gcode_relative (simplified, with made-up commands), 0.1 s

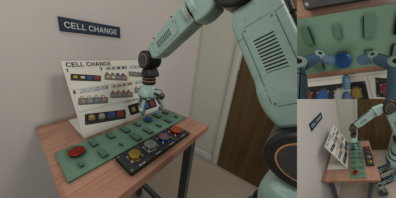R 445 -22 905, 0 1 -100, 62 78 0, 47, tips 0 -32 132, 27 16 132, -28 16 132. Base. Camera 27 396 1179, 67 -67 -31, -70 -71 3

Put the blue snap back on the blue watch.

G91 G1 X1.8 Y-1.7 Z-7.1 A0.4 B-0.1 C2.4 S47.1
